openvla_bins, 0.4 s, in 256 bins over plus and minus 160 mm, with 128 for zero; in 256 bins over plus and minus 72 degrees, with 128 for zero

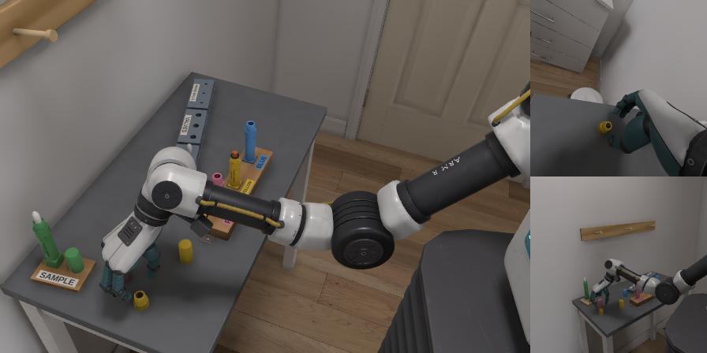R -225 187 875, -5 71 71, -73 45 -50, 39, tips 15 20 124, 24 74 125, 6 74 125, -10 40 66, -21 39 60. Base. Camera 833, 5 -70 -71

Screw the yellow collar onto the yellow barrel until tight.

128 130 129 128 126 126 103 128 128 128 128 128 128 128 128 128 128 128 128 128 128 128 128 128 128
